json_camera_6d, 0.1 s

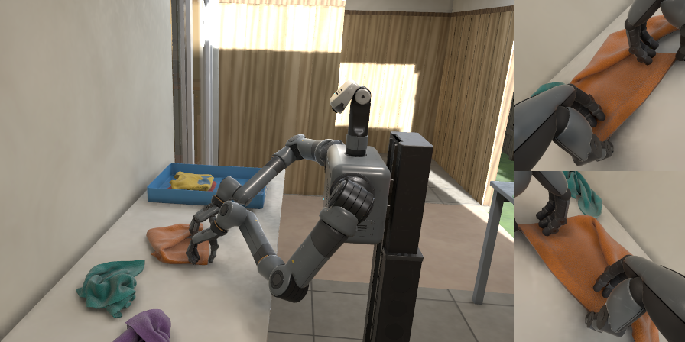R -206 260 1764, -4 95 30, -94 6 -33, 35, tips 17 21 123, 26 72 124, 6 72 124, -15 73 121. L -190 312 1601, -4 95 30, 98 9 -18, 34, tips 17 -21 123, 26 -71 124, 6 -71 124, -15 -72 121. Base. Camera 1605, 3 -95 -30
{"right": {"position": [-0.206, 0.260, 1.764], "rotation": [0.336, 0.298, -0.894, -0.941, 0.065, -0.332], "gripper": 0.035, "thumb": [0.017, 0.021, 0.123], "index": [0.026, 0.072, 0.124], "middle": [0.006, 0.072, 0.124], "ring": [-0.015, 0.073, 0.121]}, "left": {"position": [-0.190, 0.312, 1.601], "rotation": [0.196, -0.288, 0.937, 0.980, 0.095, -0.176], "gripper": 0.034, "thumb": [0.017, -0.021, 0.123], "index": [0.026, -0.071, 0.124], "middle": [0.006, -0.071, 0.124], "ring": [-0.015, -0.072, 0.121]}, "base": [0.000, 0.000, 0.000]}

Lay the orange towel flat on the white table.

{"right": {"position": [-0.208, 0.260, 1.764], "rotation": [0.336, 0.297, -0.894, -0.941, 0.066, -0.332], "gripper": 0.025, "thumb": [0.017, 0.032, 0.121], "index": [0.025, 0.067, 0.123], "middle": [0.006, 0.070, 0.124], "ring": [-0.015, 0.068, 0.121]}, "left": {"position": [-0.191, 0.314, 1.601], "rotation": [0.195, -0.286, 0.938, 0.980, 0.084, -0.179], "gripper": 0.021, "thumb": [0.017, -0.034, 0.121], "index": [0.025, -0.065, 0.123], "middle": [0.006, -0.069, 0.123], "ring": [-0.015, -0.067, 0.121]}, "base": [0.000, 0.000, 0.000]}
